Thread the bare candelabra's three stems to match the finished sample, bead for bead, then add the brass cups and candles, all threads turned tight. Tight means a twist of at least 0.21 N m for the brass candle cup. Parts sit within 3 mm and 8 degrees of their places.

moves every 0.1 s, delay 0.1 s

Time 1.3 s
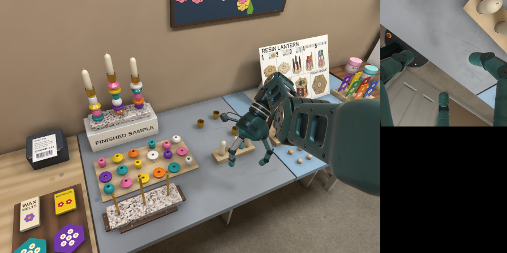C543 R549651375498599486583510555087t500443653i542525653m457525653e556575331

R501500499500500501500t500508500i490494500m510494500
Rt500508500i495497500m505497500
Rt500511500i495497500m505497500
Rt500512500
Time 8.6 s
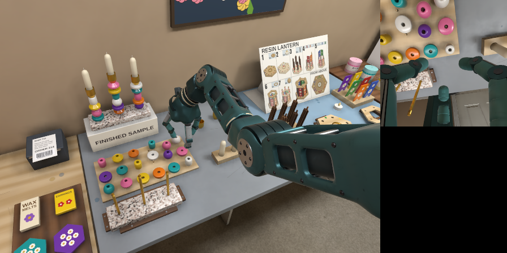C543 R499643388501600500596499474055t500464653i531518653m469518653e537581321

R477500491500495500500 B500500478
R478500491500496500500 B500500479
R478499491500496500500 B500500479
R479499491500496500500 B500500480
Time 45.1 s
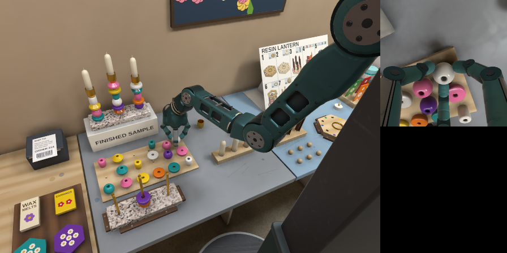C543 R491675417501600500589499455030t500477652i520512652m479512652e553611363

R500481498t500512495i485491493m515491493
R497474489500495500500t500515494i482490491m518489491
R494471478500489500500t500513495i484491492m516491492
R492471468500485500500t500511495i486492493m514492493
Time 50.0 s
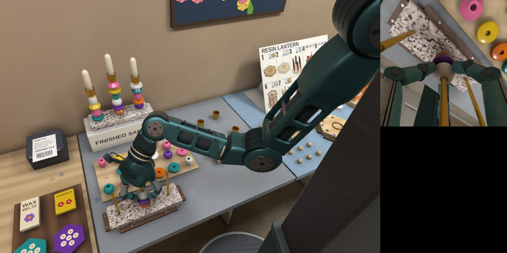C543 R469660346501600501576499565031t500476652i521512652m479512652e547612347

R500490500t500498500i501501500m499501500
R500480500t500498500i502501500m498501500
R500467502t500497500i503502500m497502500
R500457505
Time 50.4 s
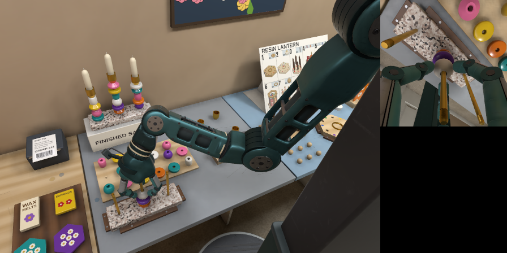C543 R469650346500600501576500565037t500473652i523513652m476514652e546611347

R499452511500501500500t500498500
R499457520500503499500t500498500
R498478535500506499500i501501500
R497502548500507499500
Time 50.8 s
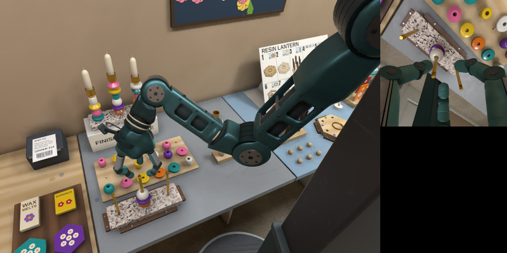C543 R469636355500600501579500561041t500471652i525514652m475514652e540609351

R497515554500508499500
R496518555500508500500
R496518554500508500500m499500500
R497518553501508500500
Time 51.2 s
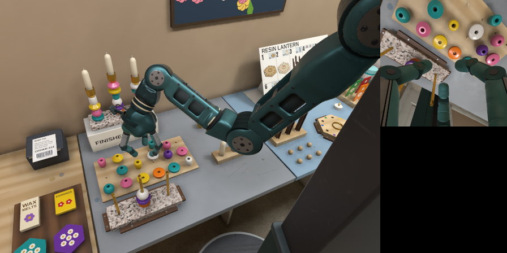C543 R468643377501600499586499552042t500471652i525515652m475514652e539607359

R497518553501508500500
R497518554501508501500
R497519554501508501500
R497522550501507500500
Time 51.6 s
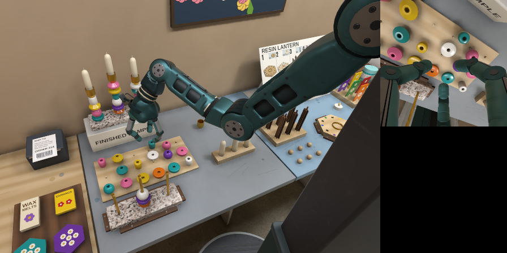C543 R468651400501600500591499541042t500471652i525515652m474515652e536603369

R498530533501505500500
R499535516
R500531504
R499521500
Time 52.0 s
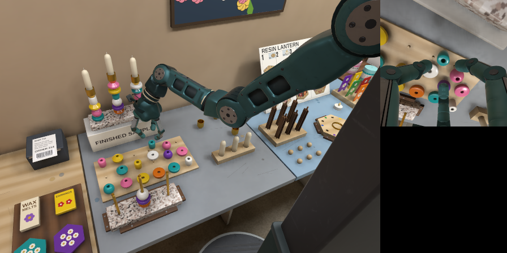C543 R468664410501600500593499537042t500471652i525515652m474515652e534600374

R500510499
R500503500500500501500
hold
hold
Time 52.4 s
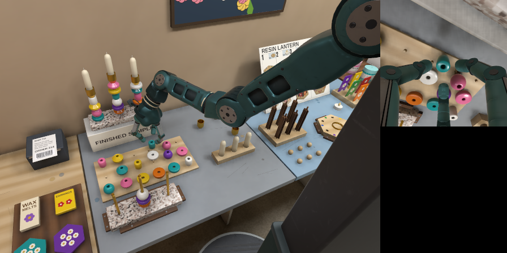C543 R468667410501600500593499537042t500471652i525515652m474515652e534600374

R500506499t500501500i499499500m501499500
R499512499t500503499i495497499m504497499
R499514499t500501500i499499500m501499500
R500513500t500504499i495497498m505497498
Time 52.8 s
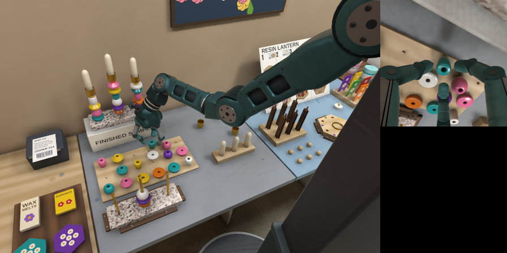C543 R467671409501600500593499537037t500472652i523513652m477513652e533599375

R500510500t500500501i501501501m499501501
R500506500
R500503500t500498501
hold
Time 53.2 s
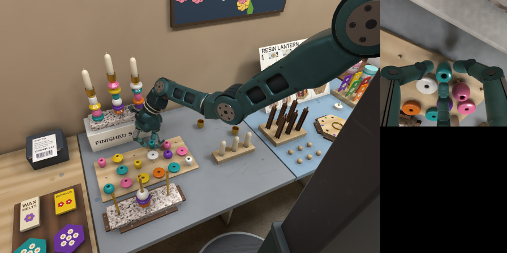C543 R467674410501600500593499537038t500473653i523513653m476514653e533599375

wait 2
Rt500505500i495497500m505497500
hold
Rt500506500i495497500m505497500
Rt500506500i496498500m505497500
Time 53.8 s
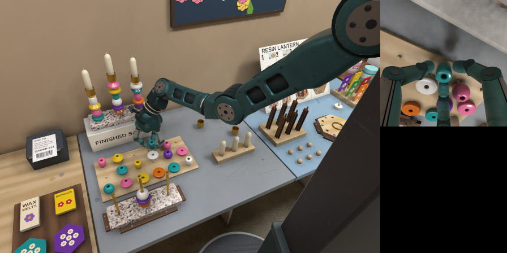C543 R467674410500600500593499537030t500476653i520511653m480512653e533599375

Rt500507497i491495496m509495496
Rt500502500i498499500m502499500
R500494500t500504498i494496497m506497497
R500484500t500507497i490494495m509495495
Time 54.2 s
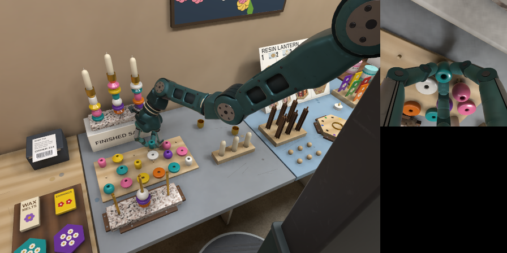C543 R468674409501600500593499537024t500480652i518510653m482510653e533599375

R500471500t500510496i487493494m513493494
R500460499t500509497i489493495m511494495
R501455490500499500500t500509496i488493494m512493494
R502459475500497499500
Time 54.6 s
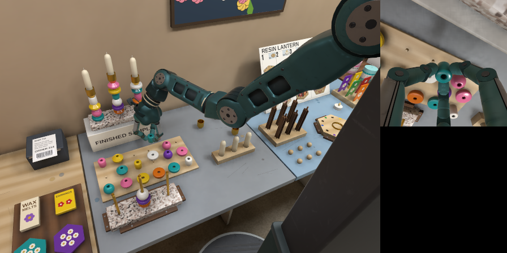C543 R467660409500600501593500537022t500481652i517510652m483510652e535601373

R503465461500495499500t500508497i490494495m510494495
R503470452499494499500t500507497m509494496
R503473448499494499500i491494495
R503474448500494499500t500507497m509495496
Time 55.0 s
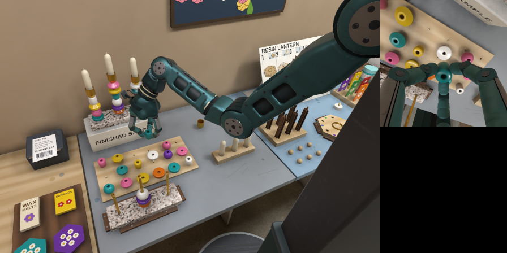C543 R468644390500600501589499545022t500481652i517510652m483510652e538605364

R504475448500494500500t500506497i491495496
R504475448499493500500i492495496m508495496
R503475448499493499500
R503475448499493499500t500507497i491494495m509494495
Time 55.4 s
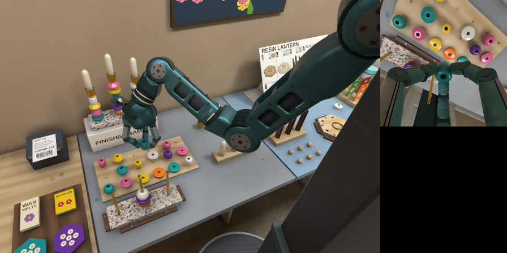C543 R469635371500600501585499552022t500481652i517510652m483510652e538607356

R503476451499494500500t500508497i489494495m511494495
R503478457499495500500
R502483466499496500500t500509496i488493494m511493494
R501488476500497499500
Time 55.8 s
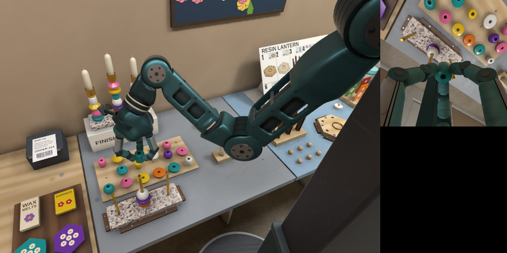C543 R469624349500600501580500559022t500481652i516510652m483510652e535607350

R501493486500498499500i489493495m511493495
hold
R500499499
R500500500499500500500
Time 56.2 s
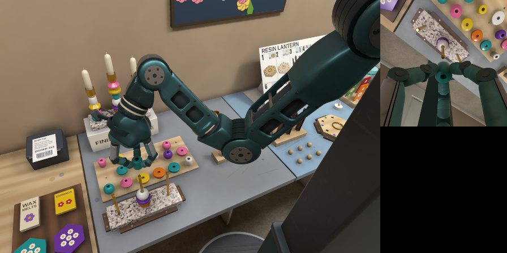C543 R470623346501600501579499561022t500481652i517510652m483510652e534606349

R500500500t500507497i490494495m510494495
hold
R500504500m509494495
R499513500i491494495
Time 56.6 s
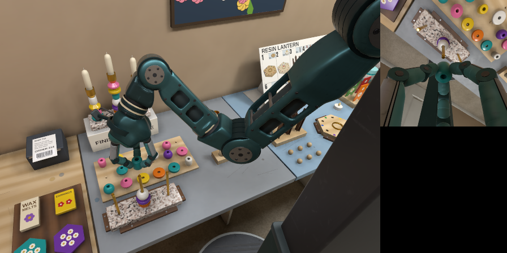C543 R470623346501600500579499561022t500481652i517510652m483510652e534606349

R499518500m509494496
R500519500
R500516501
R500512500i490494495m510494495
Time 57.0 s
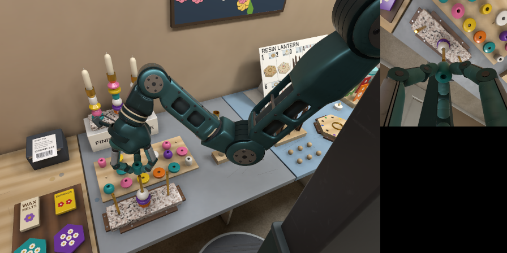C543 R469630346501600500579499561022t500481652i517510652m483510652e538608348

R500508500
R501508500
R500511500
R500515500
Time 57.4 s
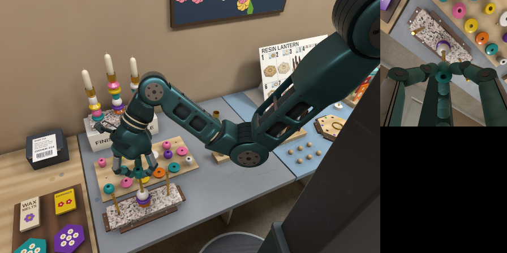C543 R469634346501600500579499561022t500481652i517510652m483510652e540609348

R500522500
R500530500
R500532500
R501526500
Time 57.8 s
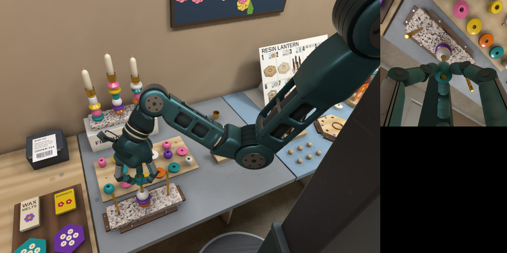C543 R469644346501600500579499561022t500481652i517510652m483510652e544611347

R500518500
R500511500
R500507500
hold
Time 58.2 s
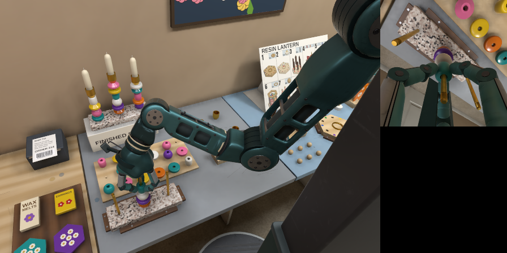C543 R469652346501600500579499561022t500481652i517510652m483510652e546611347

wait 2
R500499500t500504499i495497498m505497498
Rt500501500i499500500m501500500
R500498500t500499500i501500500m499500500
R500496500t500498500i501501500m499501500
R500490500t500498499i502501499m498501499
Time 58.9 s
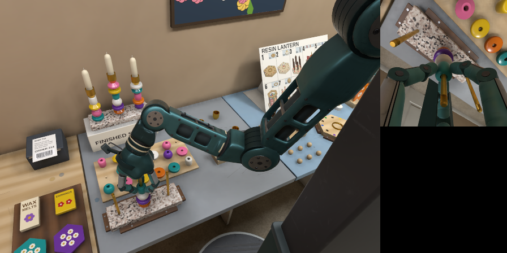C543 R469651346501600500579499561025t500480652i518510653m482510653e546611347

R500481502500501500500t500497499i502501499m498501499
R499470507500506500500t500492500i508504500m493504500
R497463512500511500500t500488500i511506500m490506500
R496469517500515500500t500490501
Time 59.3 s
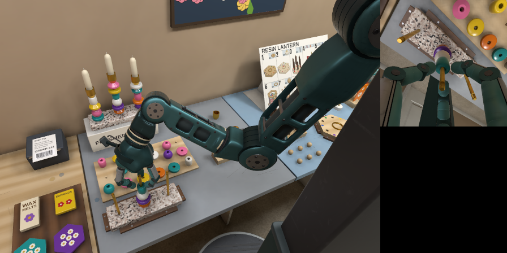C543 R469640348500600500584500554039t500472652i524514652m476514652e542610348

R495481521500517500500
R495500522500519500500
R495517522501519500500
R495532522501519499500
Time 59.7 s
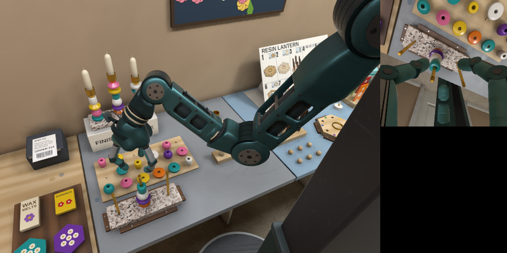C543 R467637356500600500594500533051t500466653i529517652m471517652e541610350

R495541522500519500500
R495547522500518500500
R496549520501517501500
R497546518501515501500
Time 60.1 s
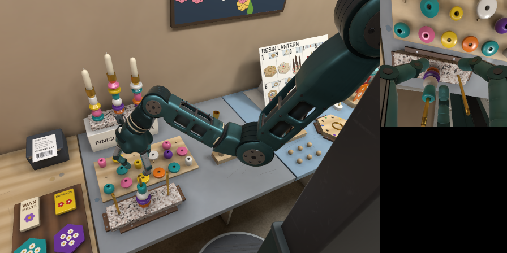C543 R465654365502600499600498507051t500466653i530517652m471517652e545611351

R497540514501512501500
R497529509501508501500
R499520505500505501500
R500510502
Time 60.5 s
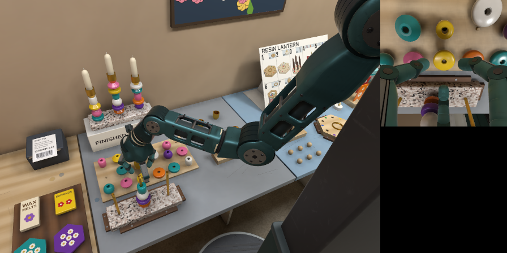C543 R464670371501600499600499491051t500466653i530517652m471517652e545611351

hold
R500500500
hold
R500501500
R500508500500498500500
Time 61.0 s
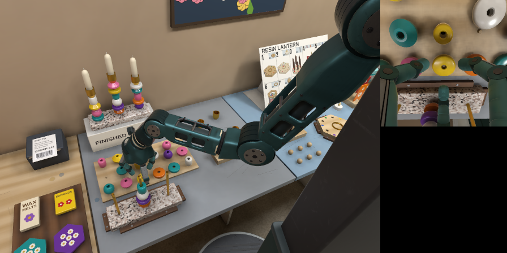C543 R464671371500600499600500490051t500466653i530517652m471517652e545611351

R500515501500497500500
R500514501500497500500
R500510500
R500505500
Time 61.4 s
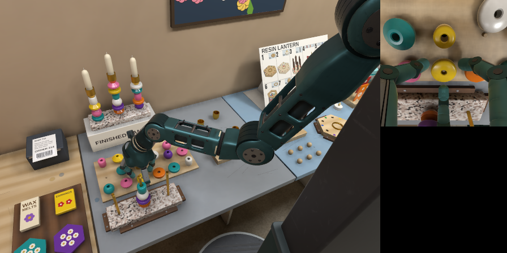C543 R464676371501600499600499494051t500466653i530517652m471517652e544610352

hold
hold
hold
Rt500506500i496498501m504498501
hold
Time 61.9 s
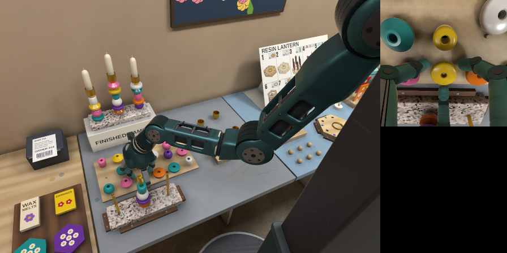C543 R464677371501600499600499494050t500467653i529517652m471517652e544610352

Ri496498500m504498500
Rt500503499i497498499m503498499
Rt500508497i490494496m510494496
Rt500513495i484491493m516491493
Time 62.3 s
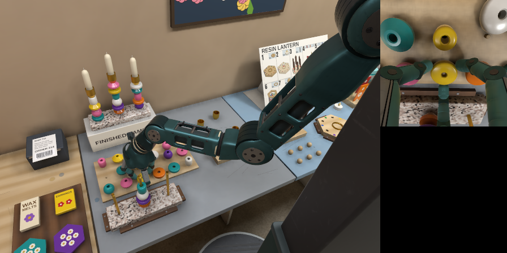C543 R464677371501600499600499494041t500472652i525514652m475515652e544610352

R500495500t500513495m516491493
R500486500
R501475497500498500500t500511496m515492494
R502466492500494500500i487492494
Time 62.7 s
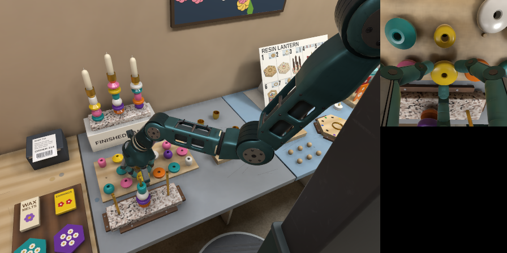C543 R465670370500600500600500496039t500474652i524514652m475514652e545611351

R503459486500489500500i487492495
R504456482500486500500m514492495
R505455480500484499500t500510497
R505454479500483499500
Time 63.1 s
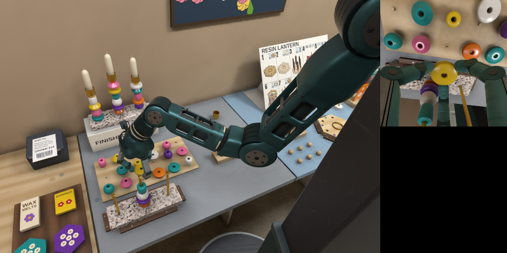C543 R466653364500600500599500513039t500474652i524514652m475514652e545611350

R504454479500482499500
R504455479500482499500t500509497i489494496m512493495
R505459479500482499500t500508497i490494496m511494496
R505465478499482499500t500507498i491495497m509494497
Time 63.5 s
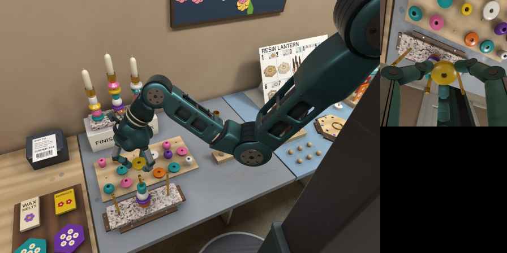C543 R468635355500600501592500538039t500473652i524514652m475514652e540609350

R505472479499483499500t500506498i492496497m509495497
R504476482500485500500m508495497
R503482485500488500500t500506498i493496498
R502487489500492499500t500503499i496498499m505497498
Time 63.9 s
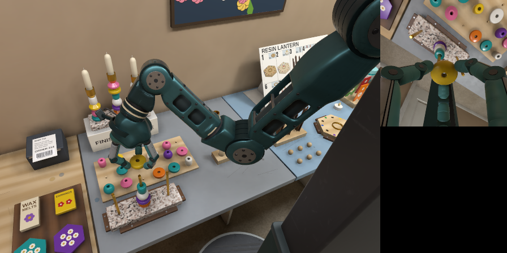C543 R469624347500600501581499559039t500473652i525514652m475514652e535607349

R501492494499495499500
hold
R500499500m505497498
hold
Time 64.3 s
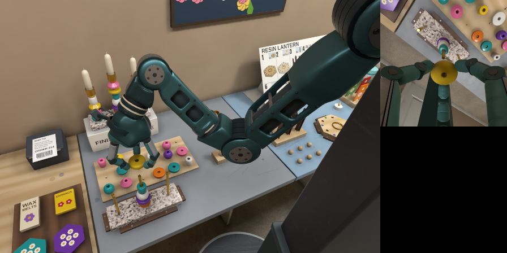C543 R469623346501600500579499561040t500473652i525514652m475515652e534606349

hold
R500512500
R500523499
R500527499
R500524500
